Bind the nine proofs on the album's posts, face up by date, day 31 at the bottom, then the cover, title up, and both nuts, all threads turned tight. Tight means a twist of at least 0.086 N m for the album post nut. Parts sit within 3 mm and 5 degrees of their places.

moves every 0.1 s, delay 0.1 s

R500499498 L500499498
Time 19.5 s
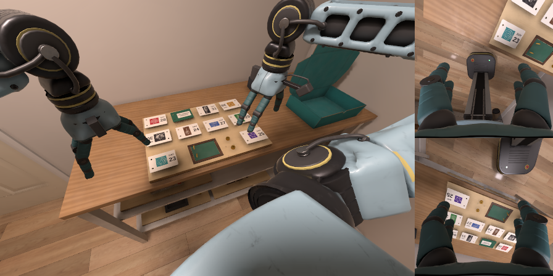C548 R537570336500600500426500433112t519434631i519566631m481566631r481434631e596518287 L445571303500600500574500567112t519566631i519434631m481434631r481566631e405527238 E457548

B502497496
B507488486
B515476472
L502501503 B522464458
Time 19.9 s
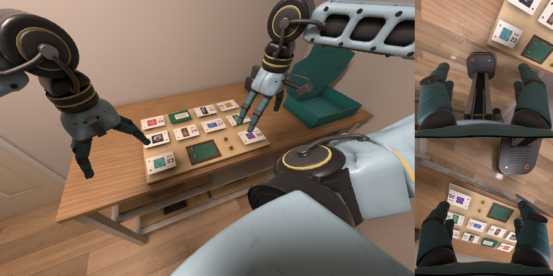C548 R537569336500600501426501433112t519434631i519566631m481566631r481434631e597518290 L445571304500600501574499567112t519566631i519434631m481434631r481566631e407527241 E457548

B527455447
B530447440
B532443436
B532443435
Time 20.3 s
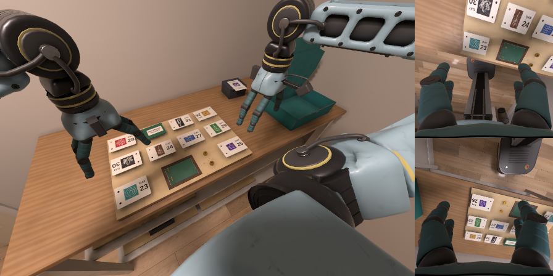C548 R537570336500600500426500433112t519434631i519566631m481566631r481434631e597518287 L445571303500600500574500567112t519566631i519434631m481434631r481566631e406527238 E457548

B530446437
B527452443
B523460453
R499498496 L499499496 B518471465
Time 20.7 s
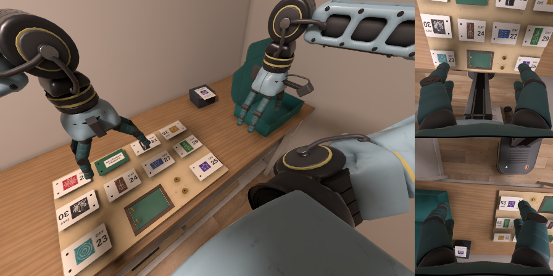C549 R536570335500600500426500433112t519434631i519566631m481566631r481434631e596518285 L445571302500600499574500567112t519566631i519434631m481434631r481566631e405527236 E457548

B511482479
hold
hold
hold
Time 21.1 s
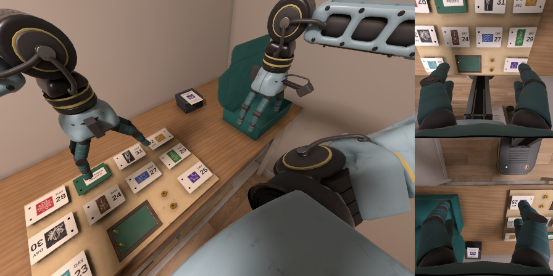C549 R536570335500600500426500433112t519434631i519566631m481566631r481434631e596518286 L445571302500600500574500567112t519566631i519434631m481434631r481566631e405527237 E457548

hold
hold
hold
hold
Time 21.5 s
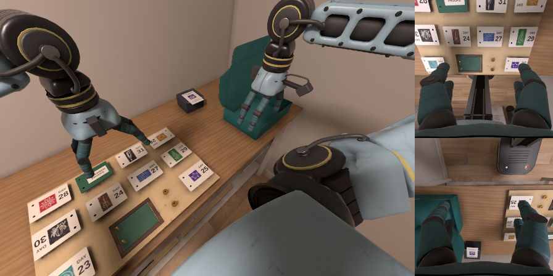C548 R537570336500600500426500433112t519434631i519566631m481566631r481434631e596518287 L445571303500600500574500567112t519566631i519434631m481434631r481566631e406527238 E457548

hold
hold
hold
hold
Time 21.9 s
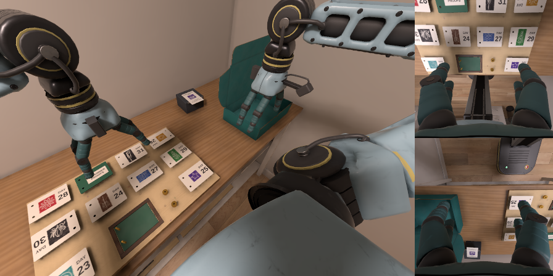C548 R537570336500600500426500433112t519434631i519566631m481566631r481434631e596518287 L445571303500600500574500567112t519566631i519434631m481434631r481566631e406527238 E457548

hold
E514502
E541507
E576514
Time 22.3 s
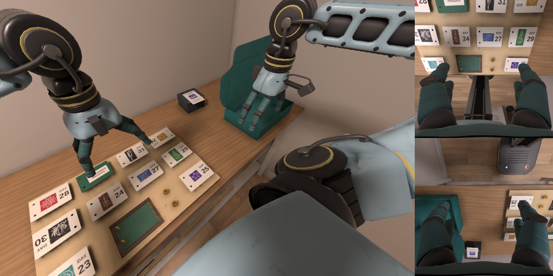C549 R542570334500600500423500436112t519434631i519566631m481566631r481434631e599518283 L448571306500600500577500564112t519566631i519434631m481434631r481566631e406527243 E460549

E606520
E622523
E621522
E602518
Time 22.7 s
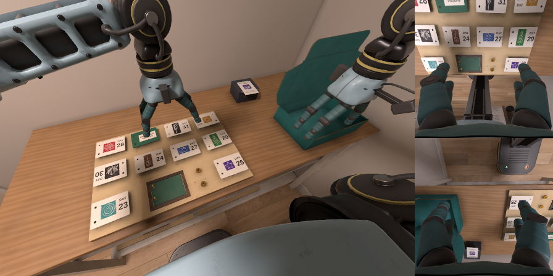C554 R583568305500600500403500477112t519434631i519566631m481566631r481434631e611517234 L487570321500600500597500523112t519566631i519434631m481434631r481566631e421525283 E486554

E569512
hold
hold
hold
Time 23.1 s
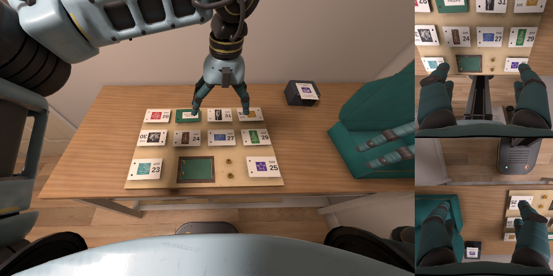C556 R597568284500600500400500500112t519434631i519566631m481566631r481434631e609516208 L508569322500600500600500500112t519566631i519434631m481434631r481566631e435524300 E500556

hold
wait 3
Re508510502
Re516522505
Re522532509
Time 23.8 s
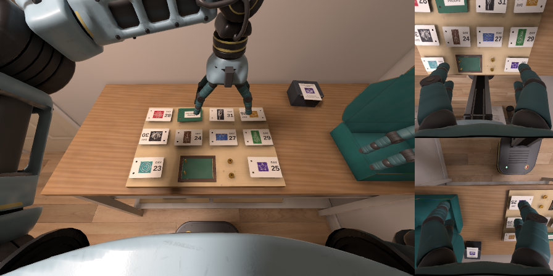C556 R598568283500600500400500501112t519434631i519566631m481566631r481434631e611519208 L508569322500600500600500499112t519566631i519434631m481434631r481566631e435524301 E500556

R498500500500498500500t500501500i500499500m500499500r500501500e523535512 L497501499500501500500t500499501i500502501m500502501r500498501
R492504506500488500500e521529520 L488508501500508500500t500499500i500501500m500501500r500499500
R483509514500475499500e520523531 L476517504500516500500
R472515525500458499500e522524547 L459530508500527500500
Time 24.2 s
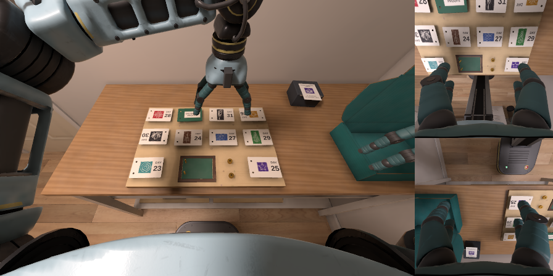C556 R596569285499600500400499494112t519435631i519565631m481565631r481435631e617529214 L506570322500600500600500495112t519565631i519435631m481435631r481565631e432526301 E500556

R464519533500446499500e523533563 L447539511500535500500
R460522538500438500500 L440545512500541500500
R459524539500435501500 L439546512500543500500
R459524539500434501500e500568585 L439546511500543500500
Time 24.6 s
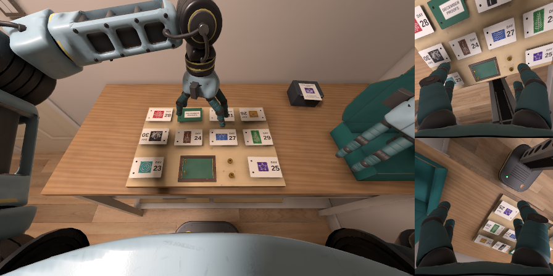C556 R586575296501600499422500437112t519435631i519565631m481565631r481435631e625543237 L490583326500600500590500456112t519565631i519435631m481435631r481565631e415535300 E500556

R458524539501434501500e489555576 L439546511500543500500
R457523539501434500500e483533565 L438547511500543501500
R456524539501434500500e481513555 L437547511500544501500
R457524539501434500500e478504551 L438547512500544501500
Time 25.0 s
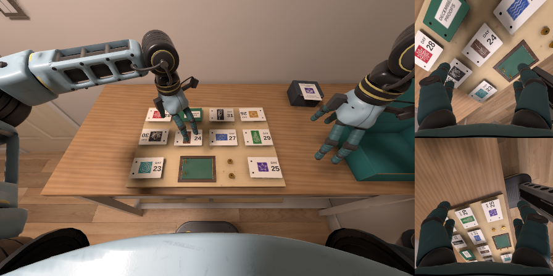C556 R572584309500600499488499401112t519435631i519565631m481565631r481435631e620558261 L470599330500600500558500418112t519565631i519435631m481435631r481565631e400544293 E500556

R458524539501434500500e476501547 L440545512500542500500
R459523539502434500500e472506545 L448539510500536500500
R460523539501434500500e471502542 L459530508501529500500
R460525539501434501500e469502539 L473521504501520501500
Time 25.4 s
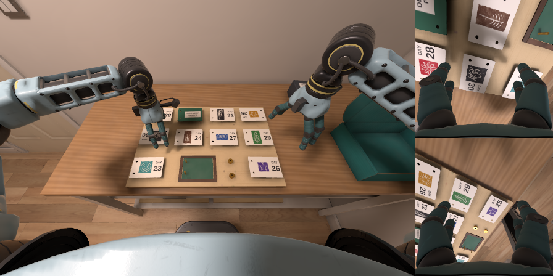C556 R558592323500600499561499421112t519435631i519565631m481565631r481435631e612559277 L451614334501600500515499401112t519565631i519435631m481435631r481565631e391550286 E500556

R461524539501434501500e466503537 L484512502501512501500
R460524540501434501500e463504535 L492505500500506500500
R460524540502434501500
R460525540502435501500 L499500499
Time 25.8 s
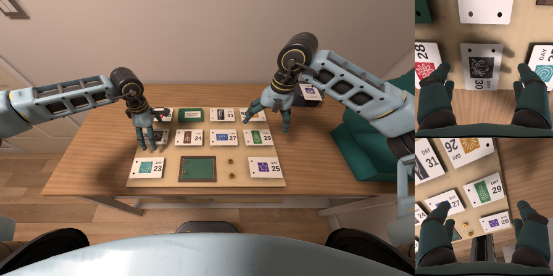C556 R545600336501600498599499486112t519435631i519565631m481565631r481435631e599560289 L445618335500600500500500400112t519565631i519435631m481435631r481565631e389551284 E500556

R460524539501435501500
R461524539501435501500
R461524540501434501500
R461524540502434501500
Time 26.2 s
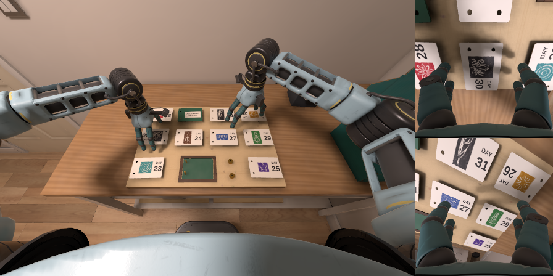C556 R531608350501600498581500559112t519435631i519565631m481565631r481435631e584561299 L445618335500600500500500400112t519565631i519435631m481435631r481565631e389551284 E500556

R462523539502436501500
R468520534502444501500
R475515527502456501500
R484510518502470501500
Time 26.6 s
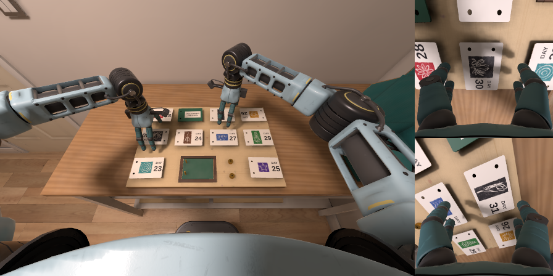C556 R519616362501600499522501598112t519435631i519565631m481565631r481435631e565561303 L445618335500600500500500400112t519565631i519435631m481435631r481565631e389551284 E500556

R492505511502482501500
R498502506
R501500502501497500500
hold
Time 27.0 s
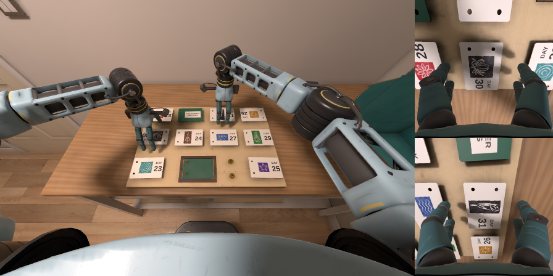C556 R515618366500600500500500600112t519435631i519565631m481565631r481435631e560561304 L445618335501600500500500400112t519565631i519435631m481435631r481565631e389551284 E500556

hold
R501500499
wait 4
R502499498 L502499498
hold
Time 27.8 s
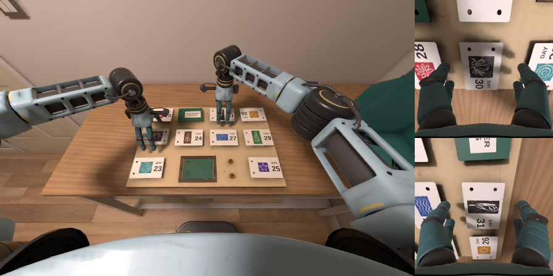C556 R515618366500600500500500600112t519435631i519565631m481565631r481435631e560561304 L445618335501600500500500400112t519565631i519435631m481435631r481565631e389551284 E500556

hold
R501499498
R501499498
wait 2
R502509498500501500500t500512500i500488500m500488500r500511500
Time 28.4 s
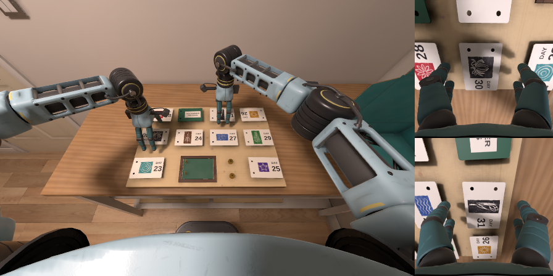C556 R515618366500600500500500600112t519435631i519565631m481565631r481435631e560561304 L445618335501600500500500400112t519565631i519435631m481435631r481565631e389551284 E500556

R502517498500502501500r500512500
R502520498t500511500i500489500m500489500r500511500
R502515498t500510499i500490499m500490499r500510499
R502508498500501500500t500511500i500490500m500490500r500510500
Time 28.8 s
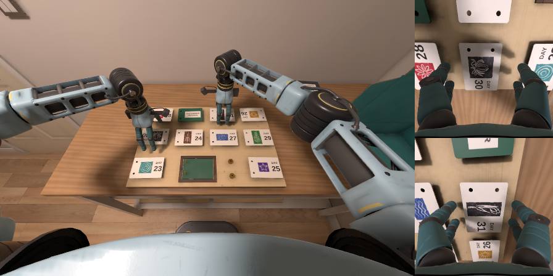C556 R516623366500600500502500600089t519448631i519553632m481553632r481447632e560563303 L445618335501600500500500400112t519565631i519435631m481435631r481565631e389551284 E500556

Rt500501500i500499500m500499500r500501500
Rt500505500i500492500m500492500r500508500
Rt500499500i500501500m500496500r500504500
Rt500499500m500496500r500504500
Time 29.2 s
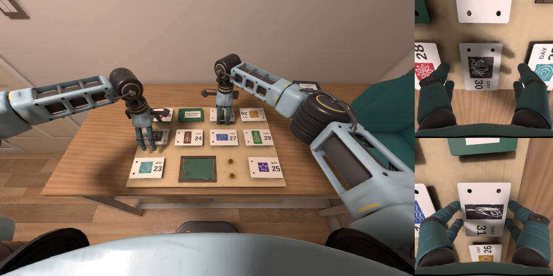C556 R516625366500600500502500600076t519454631i519546631m481546631r481454631e560563303 L445618335501600500500500400112t519565631i519435631m481435631r481565631e389551284 E500556

Rt500502500i500498500
R501497499t500506500i500491500m500492500r500507500
R501494499t500510500i500485500m500487500r500513500
R501487498t500509500i500486500m500486500r500514500
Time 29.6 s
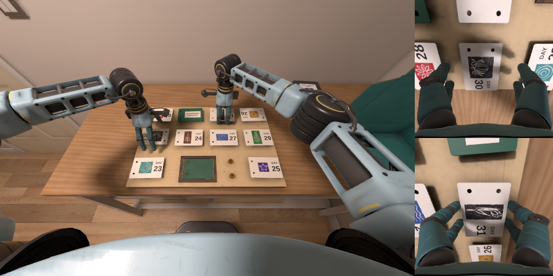C556 R516624366500600500503500600074t519455631i519545631m481545631r481455631e560563303 L445618335501600500500500400112t519565631i519435631m481435631r481565631e389551284 E500556

R500482496
R496481485
R492483471
R486488452500499500500
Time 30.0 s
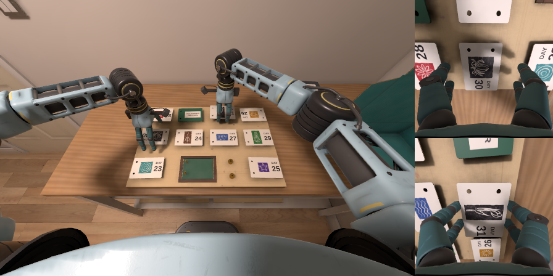C556 R515619364500600500503500600073t519456631i519545631m481544631r481456631e564561303 L445618335501600500500500400112t519565631i519435631m481435631r481565631e389551284 E500556

R482492438
R479497429
R478499426
R478500425 L500499499
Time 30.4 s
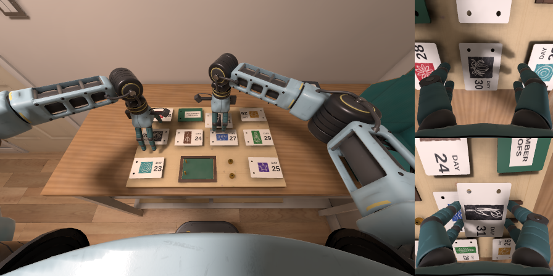C556 R508616344500600501502499600073t519456631i519545631m481544631r481456631e573563302 L445618335501600500500500400112t519565631i519435631m481435631r481565631e389551284 E500556

R477500425498499500500e505512496
R477500424
R478500426
R481503436499499500500
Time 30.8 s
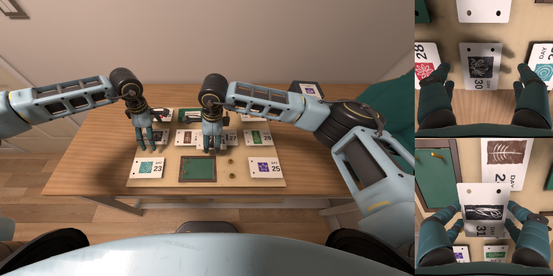C556 R500616320500600501501499600073t519456631i519545631m481544631r481456631e574567301 L445618335501600500500500400112t519565631i519435631m481435631r481565631e389551284 E500556

R485506449
R490507466
R494505479
R498503489
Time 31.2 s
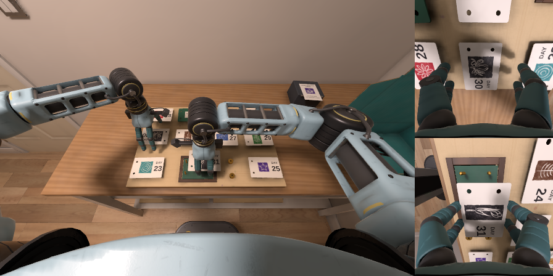C556 R495618304500600501500499600073t519456631i519545631m481544631r481456631e571569301 L445618335501600500500500400112t519565631i519435631m481435631r481565631e389551284 E500556

hold
hold
hold
hold
hold
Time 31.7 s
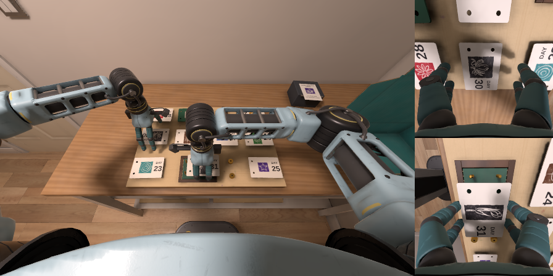C556 R495619302500600500500500600073t519456631i519545631m481544631r481456631e571569301 L445618335501600500500500400112t519565631i519435631m481435631r481565631e389551284 E500556

hold
R494501500
R487503500
R485504500
R489504500
R495503500
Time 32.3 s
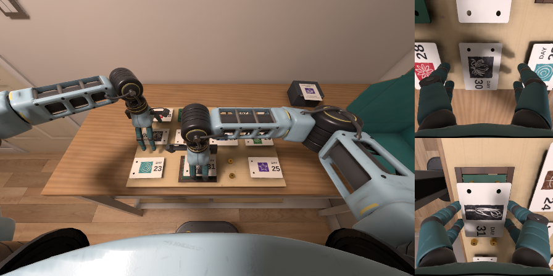C556 R491620303500600500500500600073t519456631i519545631m481544631r481456631e567570301 L445618335501600500500500400112t519565631i519435631m481435631r481565631e389551284 E500556

R499503500
R501504499
R501505499
R501506499
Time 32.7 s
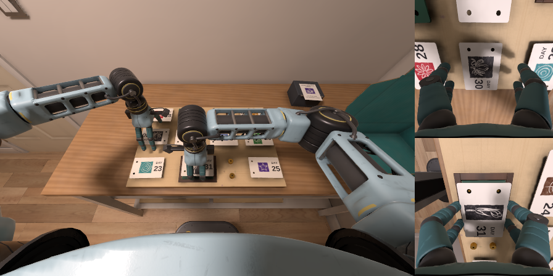C556 R490621303500600500500500600073t519456631i519545631m481544631r481456631e566570301 L445618335501600500500500400112t519565631i519435631m481435631r481565631e389551284 E500556

R501507499
R501507499
R501506499
hold
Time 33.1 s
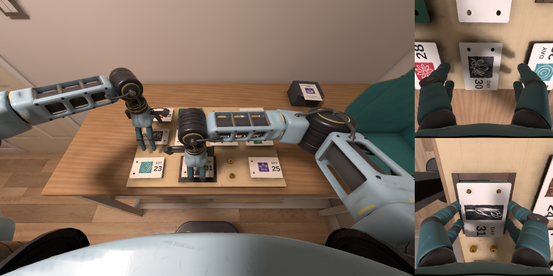C556 R490624303500600500500500600073t519456631i519545631m481544631r481456631e567571301 L445618335501600500500500400112t519565631i519435631m481435631r481565631e389551284 E500556

hold
hold
hold
R501500499500499500500t500504500i500494500m500493500r500507500 L501509502500500501500t500488500i500512500m500512500r500488500
Rt500501500i500501500m500501500r500501500 L501518504
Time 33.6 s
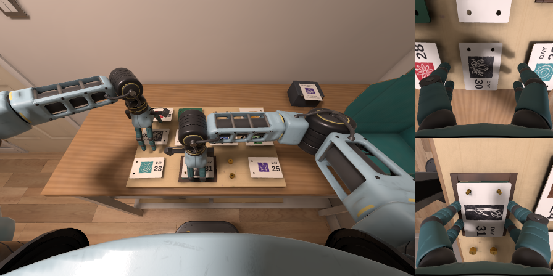C556 R490624303500600500500500600073t519456631i519545631m481544631r481456631e567572301 L445618335501600500500500400112t519565631i519435631m481435631r481565631e389551284 E500556

Rt500498500i500502500m500502500r500498500 L501521504t500489500i500511500m500511500r500489500
R500499499t500496500i500504500m500504500r500496500 L502515502t500489499i500510499m500510499r500490499
R500497499t500488500i500510500m500510500r500489500 L501508500t500489500i500511500m500511500r500489500
R500494498t500480500i500519500m500519500r500480500 Lt500498500i500503500m500503500r500497500
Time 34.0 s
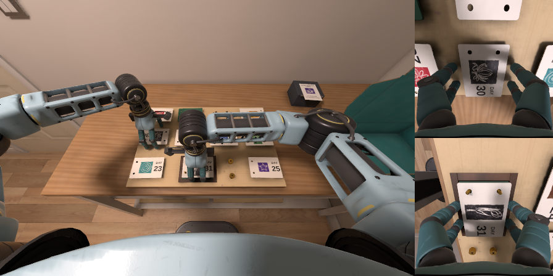C556 R490624303500600500499500600079t519453631i519548631m481548631r481453631e566571301 L445625337500600500500500400083t519549631i519450631m481450631r481550631e391554285 E500556

R501488499t500484500i500516500m500516500r500483500 Lt500494500i500510500m500510500r500490500
R503482500r500490499 Lt500499500i500501500m500501500r500499500
R513482506 Lt500494500i500507500m500507500r500493500
R527486513 Lt500492500i500511500m500511500r500489500
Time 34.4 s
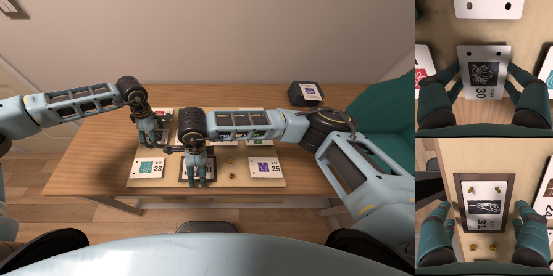C556 R490620303500600500499500600112t519435631i519565631m481565631r481435631e567569301 L445625337500600500500500400075t519545631i519454631m481454631r481546631e391554285 E500556

R545492523 L501497499t500490500i500515500m500514500r500486500
R559496530500501500500 L502493499m500514500
R567499534 L502487499
R569500536 L502481499500498500500
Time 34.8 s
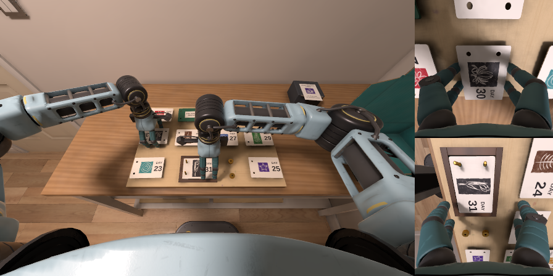C556 R505618311500600500500500600112t519435631i519566631m481565631r481435631e583567298 L445624337500600500500500400072t519544631i519455631m481456631r481544631e391553285 E500556

R569500536 L507480495500488500500
R569500536 L514482490500476500500
R569502536 L523488483500459500500
R567503535 L530492478500446500500e509497509
